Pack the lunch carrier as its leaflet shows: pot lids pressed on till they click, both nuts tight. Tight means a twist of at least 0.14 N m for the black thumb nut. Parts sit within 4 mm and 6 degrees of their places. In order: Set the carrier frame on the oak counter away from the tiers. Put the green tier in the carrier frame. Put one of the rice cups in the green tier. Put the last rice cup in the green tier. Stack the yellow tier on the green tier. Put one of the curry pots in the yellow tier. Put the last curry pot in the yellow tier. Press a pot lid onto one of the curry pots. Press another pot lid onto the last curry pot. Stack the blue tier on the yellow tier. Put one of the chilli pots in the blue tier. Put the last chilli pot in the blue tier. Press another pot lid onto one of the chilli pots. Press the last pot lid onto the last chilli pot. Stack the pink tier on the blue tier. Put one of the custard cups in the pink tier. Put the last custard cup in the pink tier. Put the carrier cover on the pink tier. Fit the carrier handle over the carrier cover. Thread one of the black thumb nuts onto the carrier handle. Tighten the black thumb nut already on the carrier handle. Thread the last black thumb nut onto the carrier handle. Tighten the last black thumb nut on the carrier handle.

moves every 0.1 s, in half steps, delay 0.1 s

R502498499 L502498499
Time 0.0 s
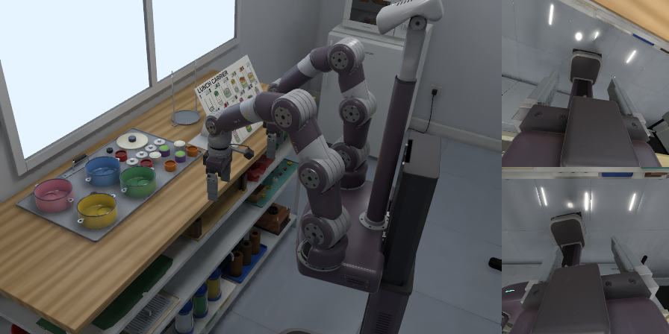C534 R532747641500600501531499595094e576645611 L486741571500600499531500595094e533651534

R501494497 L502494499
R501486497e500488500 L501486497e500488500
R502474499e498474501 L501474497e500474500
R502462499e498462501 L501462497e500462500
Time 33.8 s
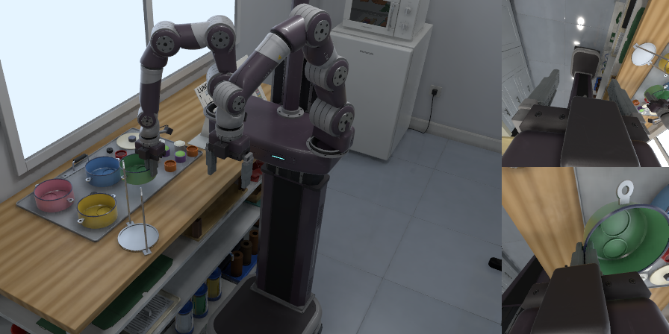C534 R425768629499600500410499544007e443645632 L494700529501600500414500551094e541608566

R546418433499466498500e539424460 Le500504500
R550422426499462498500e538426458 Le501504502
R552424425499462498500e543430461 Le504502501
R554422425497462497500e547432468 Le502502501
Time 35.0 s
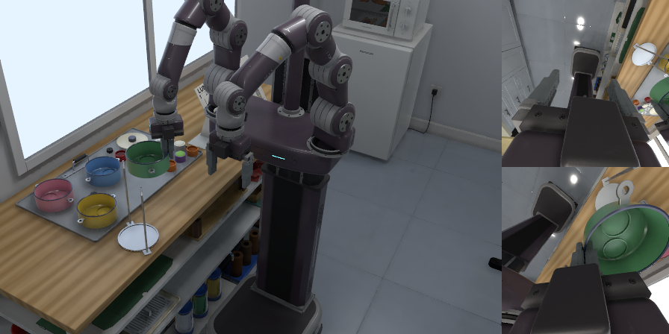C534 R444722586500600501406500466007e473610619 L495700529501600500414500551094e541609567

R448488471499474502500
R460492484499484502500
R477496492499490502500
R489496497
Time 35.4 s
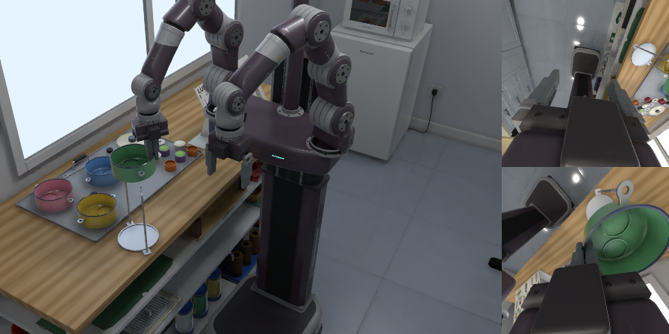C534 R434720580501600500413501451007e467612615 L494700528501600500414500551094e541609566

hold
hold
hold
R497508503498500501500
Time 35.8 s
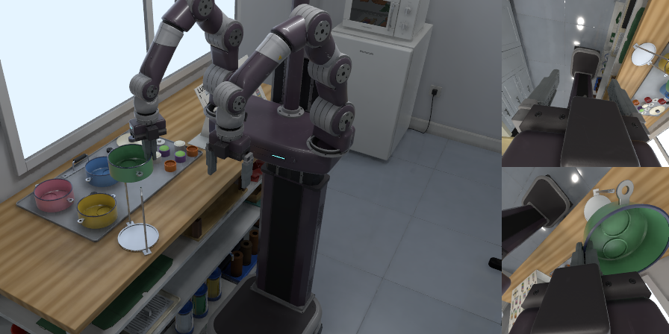C534 R433720580500600500413500450007e467612615 L494700529501600500414500551094e541609566

R491518505497500503500
R493526504497500503500
R499530502
R501530502
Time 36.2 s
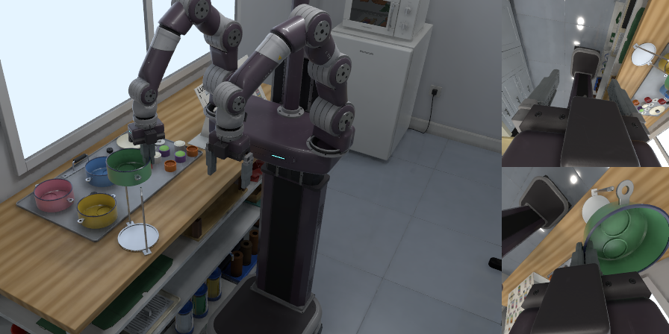C534 R431725581499600498413499450007e464613614 L494700529501600500414500551094e541609566

R502528501
R502526501
R502524501
R502518501
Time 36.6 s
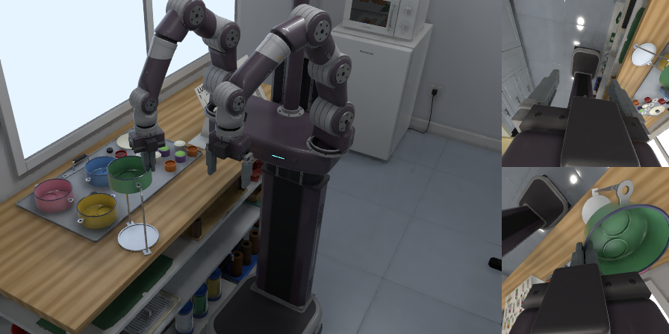C534 R431731581499600498413498450007e461617610 L494700529501600500414500551094e541609566

R502516501
R502512501
hold
hold
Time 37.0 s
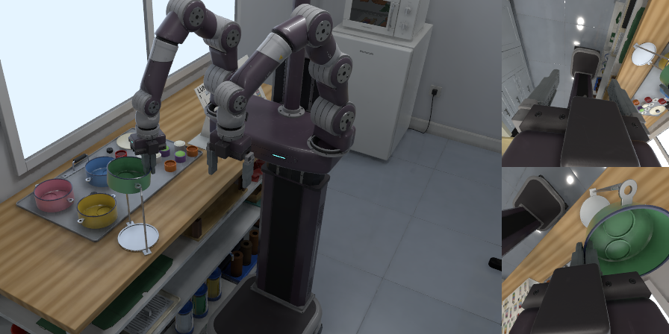C534 R431733580496600497413495450007e460618609 L495700529500600500414500551094e541609566

R502496501
R502482501
R502470501
R502462501
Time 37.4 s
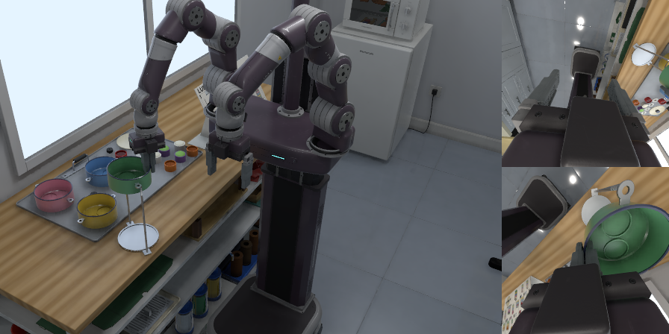C534 R431731580499600498413498450007e461617610 L494700528501600500414500551094e541609566

R503458503
R505462503
R505470503499498496500
R505480503498496492500
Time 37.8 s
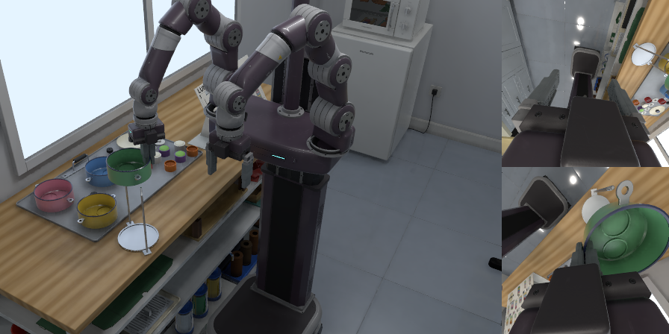C534 R432723581499600498414498450007e464613614 L495700529501600500414500551094e541609566

R502490501498496492500
hold
hold
R504496501499500502500
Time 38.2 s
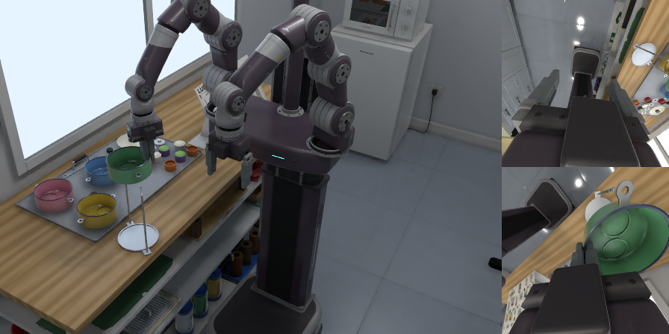C534 R432722581504600497415502448007e464613615 L494700529501600500414500551094e541609566

hold
R502498501
hold
hold
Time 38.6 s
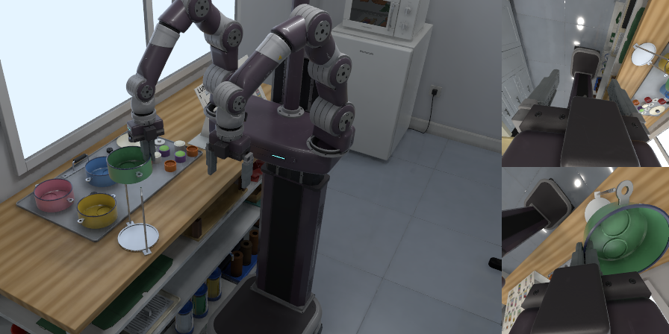C534 R432722581503600497415501448007e464613615 L494700529501600500414500551094e541609566

R501498502
hold
hold
hold
R498498507499486502500
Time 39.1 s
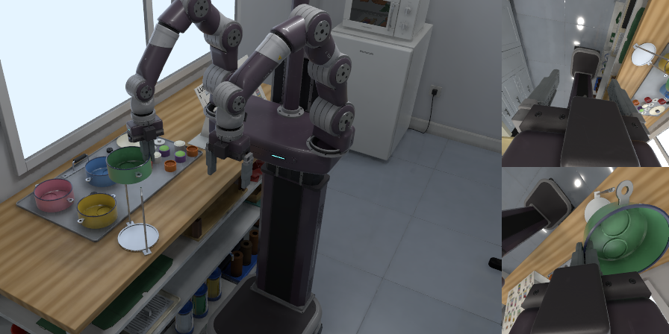C534 R432722581503600497415501448007e464613615 L494700529501600500414500551094e541609566

R494500514499472504500
R492502517500466506500
R494504514500468506500
R496514509499480504500
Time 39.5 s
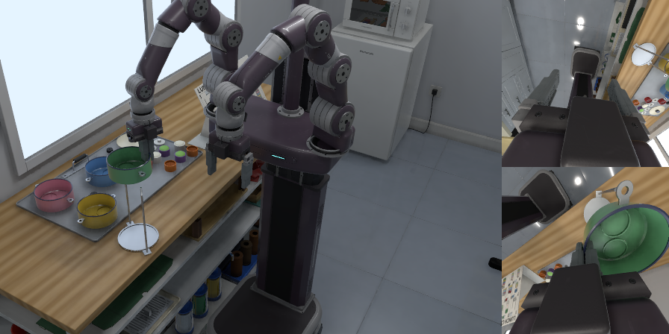C534 R430722583502600497424499435007e464613616 L494700529501600500414500551094e541609566

R499524504
R501530502
R502530501
R502528501
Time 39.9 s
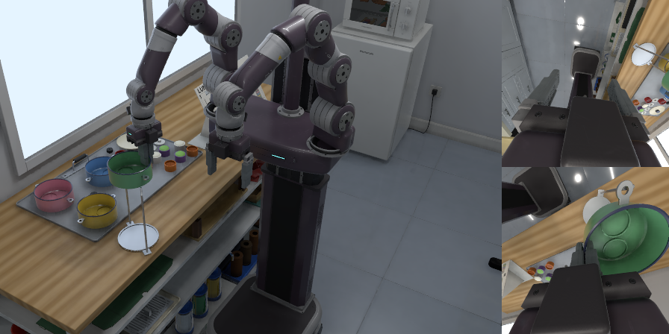C534 R430728584501600497431499428007e462615614 L494700529501600500414500551094e541609566

R502524501
R503518503
R502514501
hold
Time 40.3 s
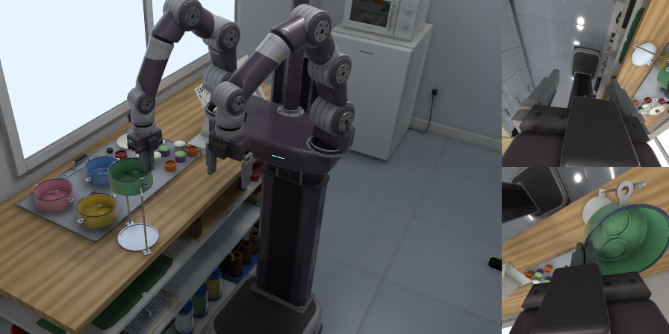C534 R430733584501600497431498428007e459618611 L494700529501600500414500551094e541609566

R502500501
hold
hold
hold
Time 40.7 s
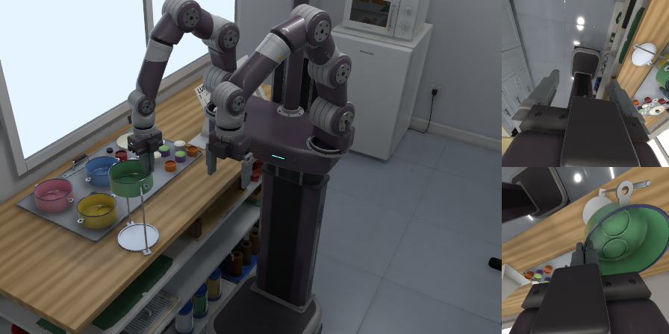C534 R430735584501600497430498428007e458618611 L494700529501600500414500551094e541609566

hold
hold
R504496499
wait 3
R502516501
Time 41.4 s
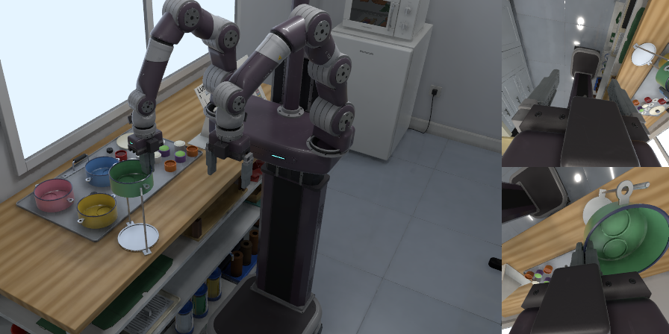C534 R430734584501600497431498428007e458618611 L494700529501600500414500551094e541609566

R501536502
R501558502
R501572502
R502578501
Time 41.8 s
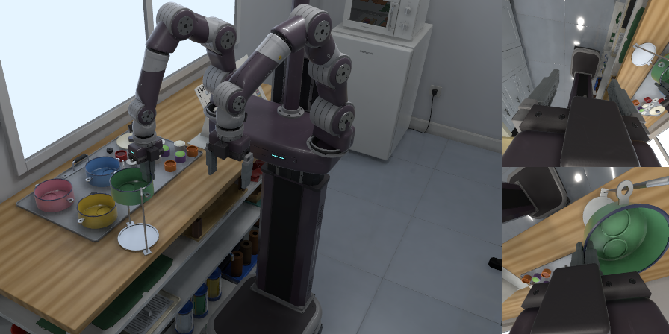C534 R430744584501600497431499428007e454623607 L494700529501600500414500551094e541609566

R502578501499500502500
R503578503
R503578503
R502578501
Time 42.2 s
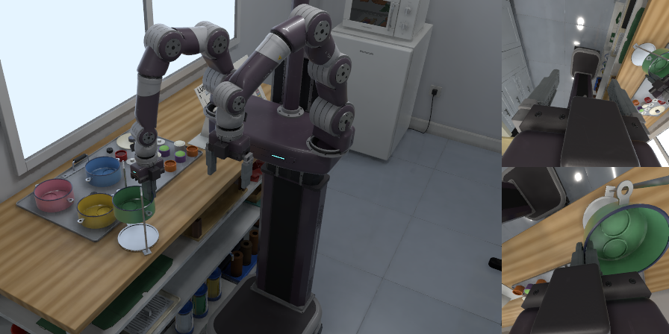C534 R430762584501600497431499428007e446636600 L494700529501600500414500551094e541609567

R502578501
R502570499
R502560499
R502544501
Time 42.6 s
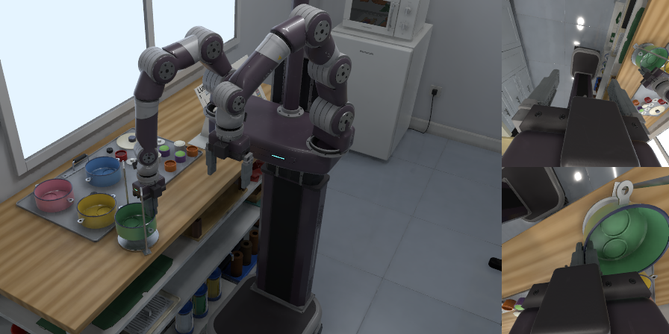C534 R430779584501600497431499428007e442651596 L494700529501600500414500551094e541609567

R502528501
R500518500
R500512500
R502506501
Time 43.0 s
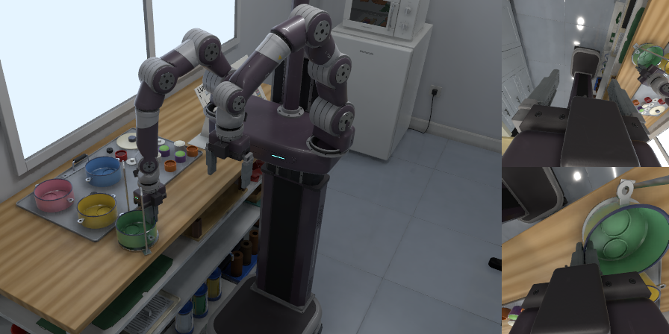C534 R430785584500600497431498428007e441659596 L494700529501600500414500551094e541608567

hold
hold
hold
R500494500
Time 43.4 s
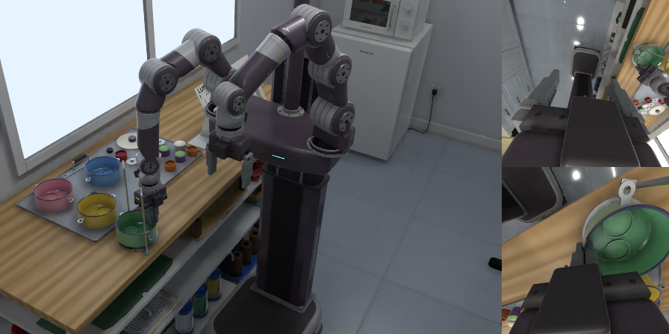C534 R430786584500600497431497428007e441660596 L495700529501600500414500551094e541609566

R500488500
R500488500
R502490501
hold
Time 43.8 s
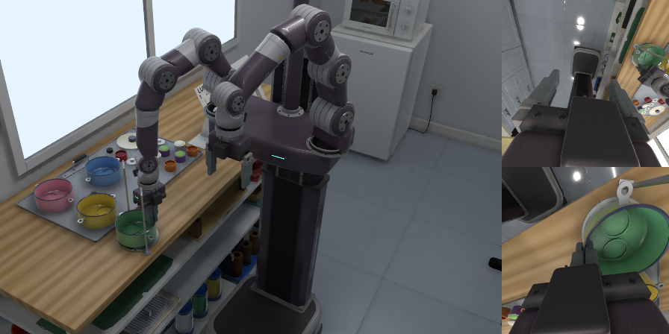C534 R430784584501600497431498428007e442659596 L494700529501600500414500551094e541609566

hold
R502496499
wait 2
R502502501
R502506501
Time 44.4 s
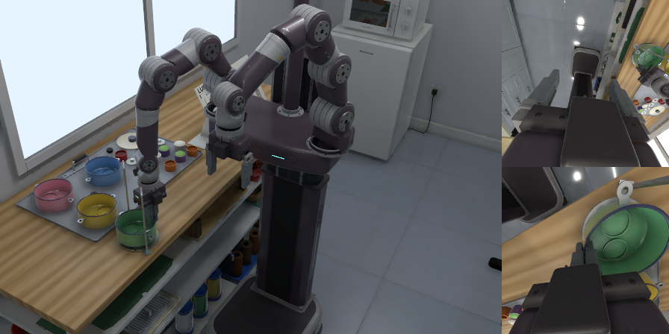C534 R430784584501600497431498428007e442658596 L494700529501600500414500551094e541609566

R502508501
R500506500
hold
R500504500
